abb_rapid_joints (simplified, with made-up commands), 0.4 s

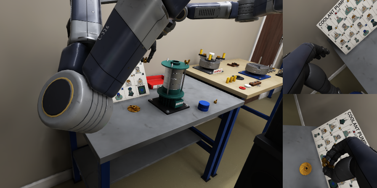R joints 20 79 -96 87 69 -48 17, 498 58 278, 0 -1 -100, 57 82 -1, 7, tips 15 34 124, 23 59 125, 6 53 125, -10 42 56, -22 42 51. L joints 92 41 -67 127 47 -94 8, 383 330 336, 0 0 -100, -100 0 0, 96, tips 15 12 123, 21 -106 124, 4 -106 125, -13 -107 122, -28 -104 102. Torso joints 709. Base. Camera -222 424 491, 80 -40 -43, -41 -91 8
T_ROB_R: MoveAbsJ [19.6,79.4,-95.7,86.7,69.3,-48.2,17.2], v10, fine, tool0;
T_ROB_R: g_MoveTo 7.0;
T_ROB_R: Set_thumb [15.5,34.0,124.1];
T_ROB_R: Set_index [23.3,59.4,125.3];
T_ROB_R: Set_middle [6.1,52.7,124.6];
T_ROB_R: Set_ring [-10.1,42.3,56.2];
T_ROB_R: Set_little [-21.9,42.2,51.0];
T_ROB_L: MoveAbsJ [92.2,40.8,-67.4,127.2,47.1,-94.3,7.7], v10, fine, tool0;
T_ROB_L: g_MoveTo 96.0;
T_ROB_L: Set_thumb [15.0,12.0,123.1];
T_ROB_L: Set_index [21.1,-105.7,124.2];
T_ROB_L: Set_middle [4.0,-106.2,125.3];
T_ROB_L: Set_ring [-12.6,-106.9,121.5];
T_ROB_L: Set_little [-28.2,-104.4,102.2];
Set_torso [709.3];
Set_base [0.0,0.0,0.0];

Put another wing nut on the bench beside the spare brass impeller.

T_ROB_R: MoveAbsJ [7.6,70.6,-99.3,83.4,45.3,-50.5,46.0], v300, fine, tool0;
T_ROB_R: g_MoveTo 0.0;
T_ROB_R: Set_thumb [16.8,48.3,119.2];
T_ROB_R: Set_index [21.6,49.4,121.6];
T_ROB_R: Set_middle [5.5,46.7,121.8];
T_ROB_R: Set_ring [-10.1,42.3,56.0];
T_ROB_R: Set_little [-21.3,41.8,51.1];
T_ROB_L: MoveAbsJ [92.2,40.9,-67.4,127.2,47.1,-94.3,7.7], v10, fine, tool0;
Set_base [0.1,-0.1,0.0];
